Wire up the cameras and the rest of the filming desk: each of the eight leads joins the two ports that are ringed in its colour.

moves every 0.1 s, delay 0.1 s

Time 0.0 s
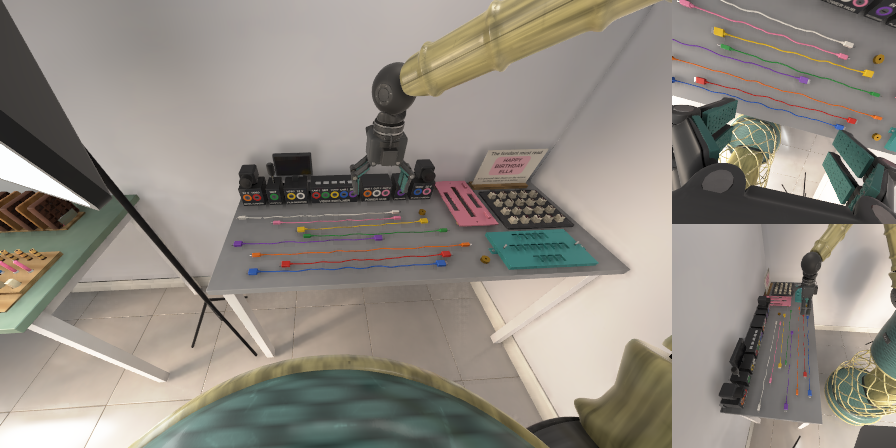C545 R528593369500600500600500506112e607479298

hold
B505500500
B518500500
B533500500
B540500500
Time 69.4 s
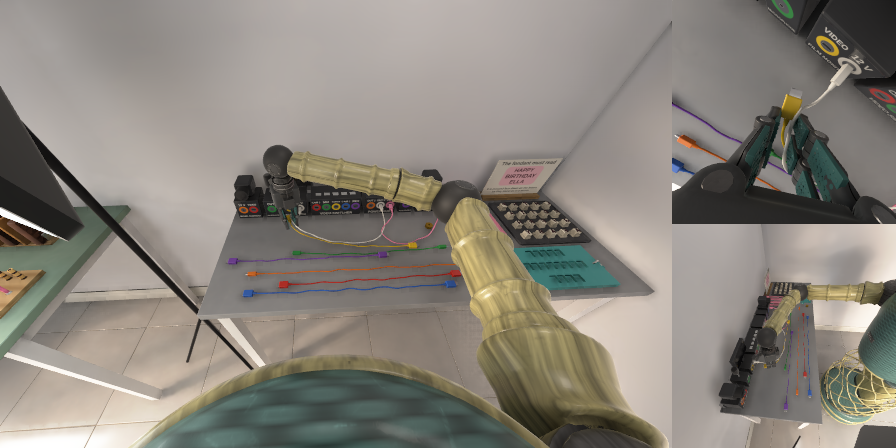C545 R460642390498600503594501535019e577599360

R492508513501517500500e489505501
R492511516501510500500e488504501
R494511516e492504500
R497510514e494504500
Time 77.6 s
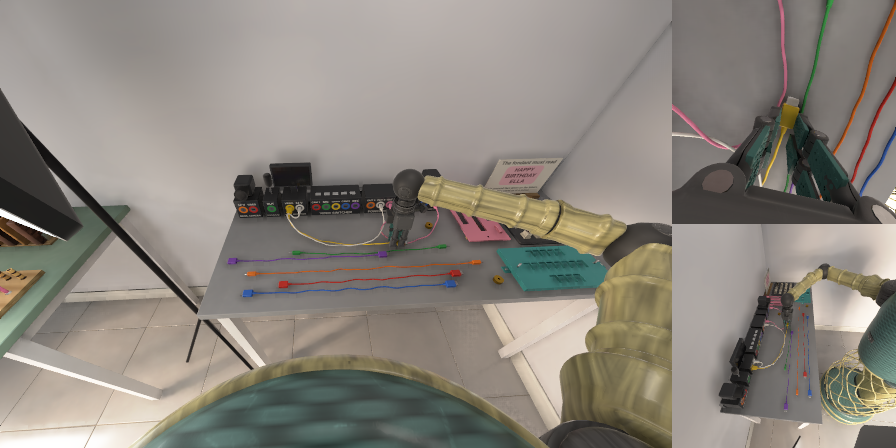C545 R553653379503600500500500400019e654593317

R490464505500496500500e494487509
R486470507500493500500e488489514
R480481509500485500500e485493517
R476491511500477500500e482497519
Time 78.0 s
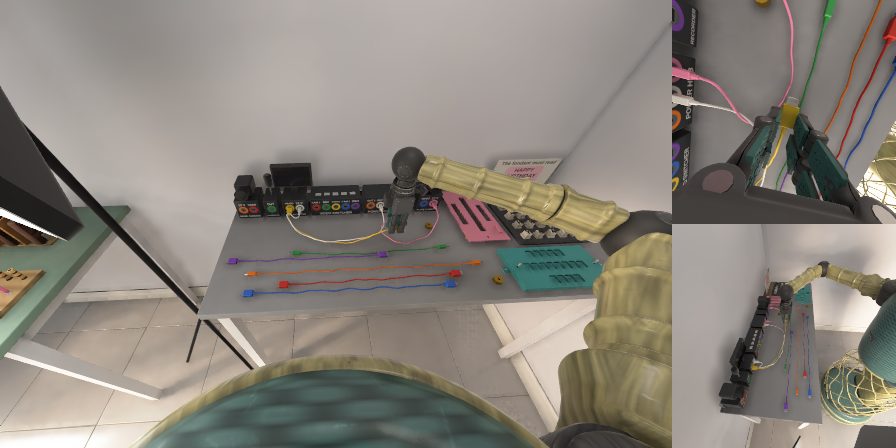C545 R549638381503600500505500400019e651589321

R473497513500474500500e479498521
R472498514500474500500e476499522
R471499513501473500500e477502520
R471499513501473500500e477501519
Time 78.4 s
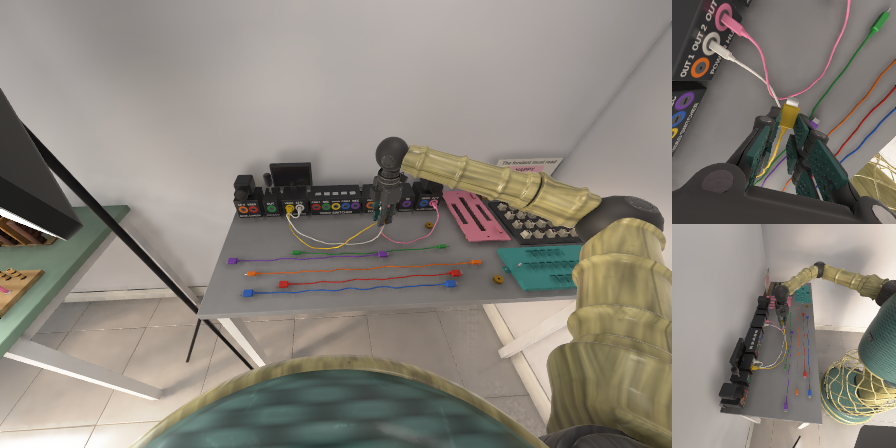C545 R537635386503600501541500409019e642587330

R471499512500474500500e478500518
R471499513500474500500e477497518
R471499513500473500500e477498517
R472498513500473501500e476500516
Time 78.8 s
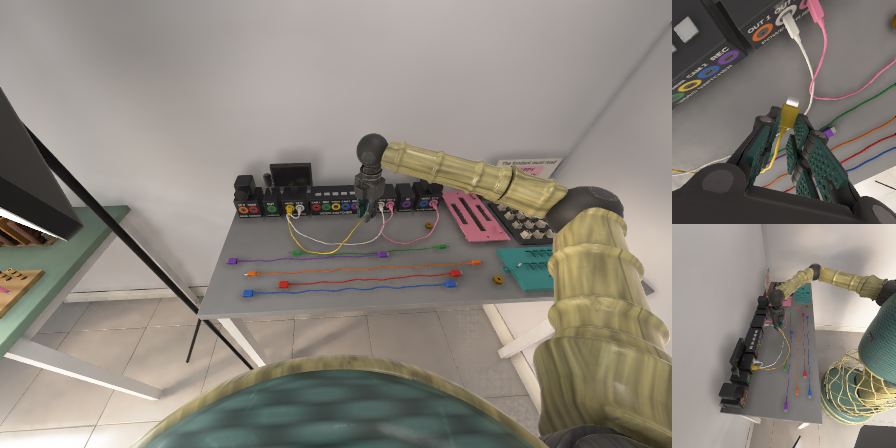C545 R525635392503600502574500433019e632587338

R472498513501474501500e476500515
R472499513501474500500e475500515
R472500512501473500500
R474502512500474500500
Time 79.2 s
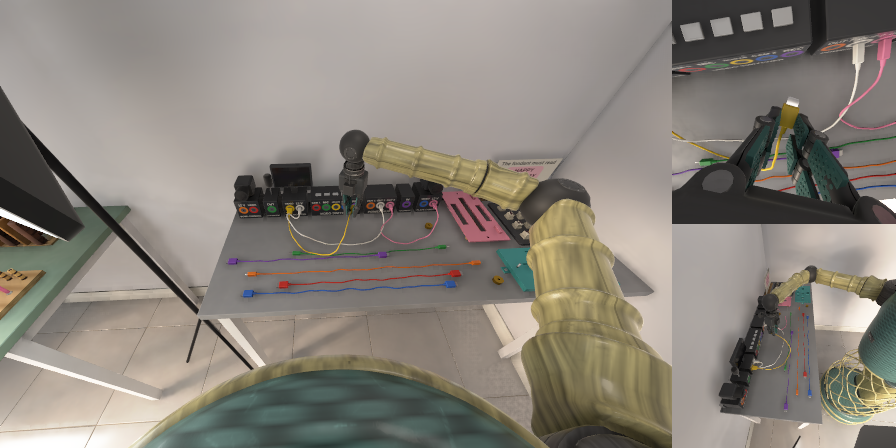C545 R512635398501600503595500468019e621588345

R479505510500477500500e481501510
R483510509500481501500e485508507
R488520508501489501500e490511504
R491526508501496500500e492510503
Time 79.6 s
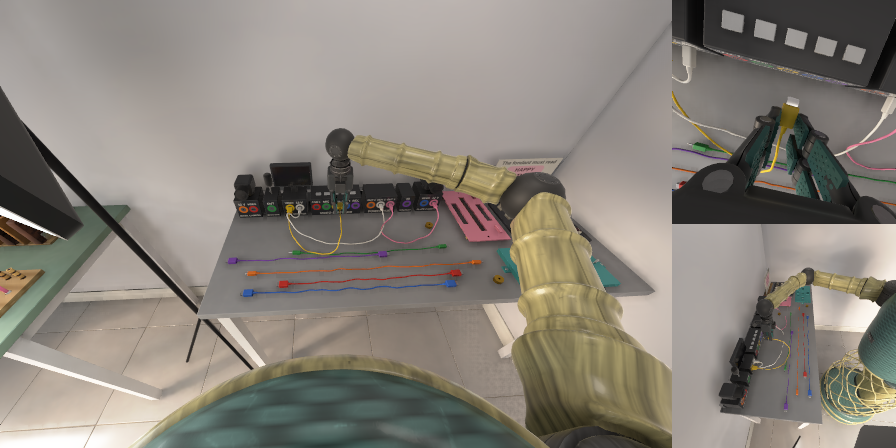C545 R503637402500600503600500503019e612588350

R495525505e493513502
R498519503
R500510501
R500505500
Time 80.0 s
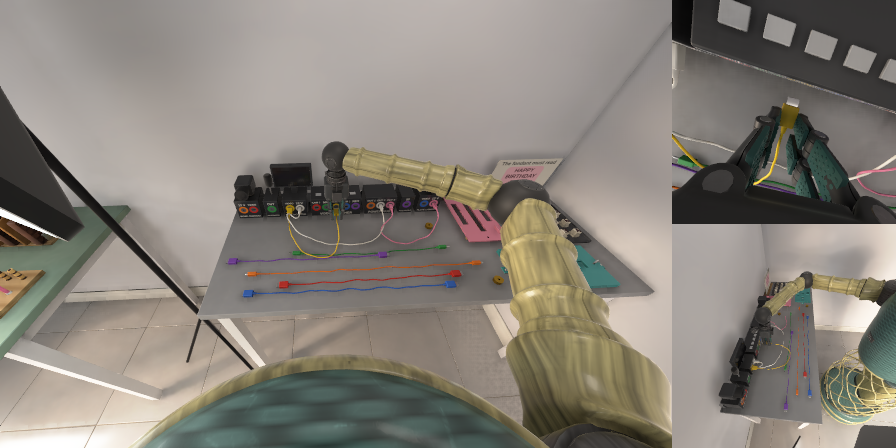C545 R500648405500600503600500507019e609593351

hold
hold
hold
hold
hold
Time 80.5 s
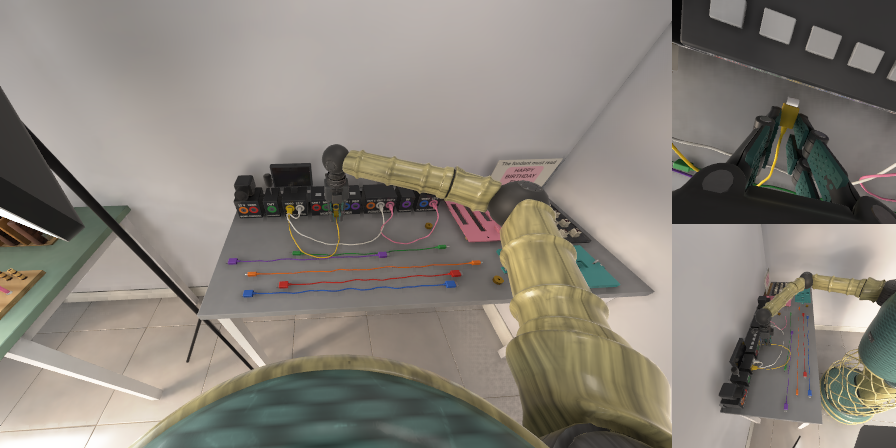C545 R500649405500600504600500506019e609593351

R501500503
R501499507
R500499509
R500500509
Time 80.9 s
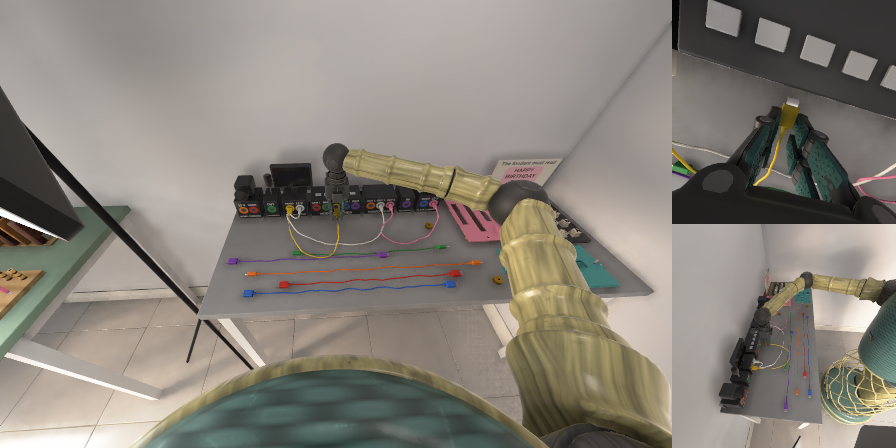C545 R501649407500600503600500506019e609593351

R500500508
R500499506
R499500505e497504501
R500500505
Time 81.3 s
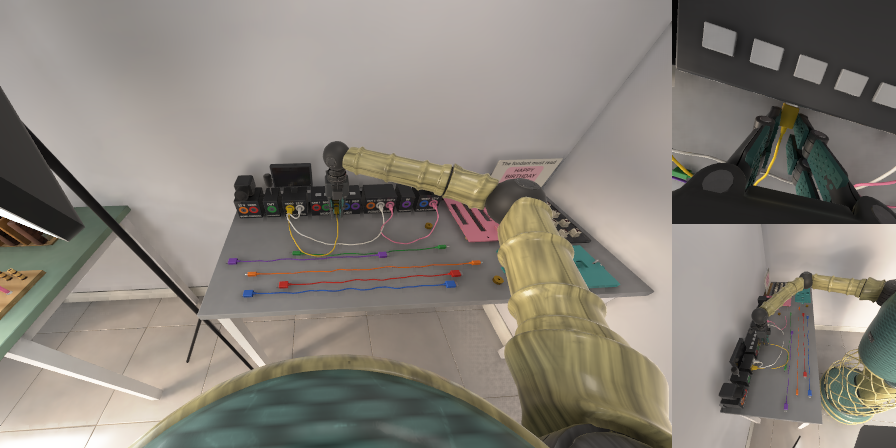C545 R501649410500600503600500507019e607592352

R500500506
R500501508
R500501508
R500501508
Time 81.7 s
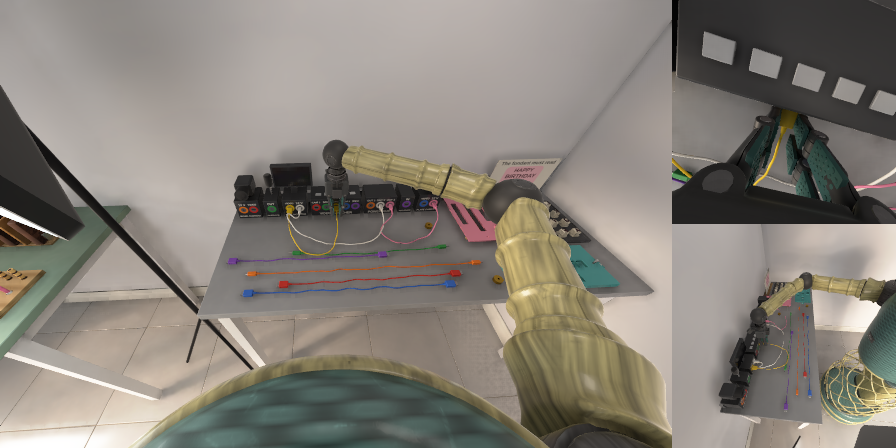C545 R500648412500600503600500507019e606593353

hold
hold
R500501503
R501501500
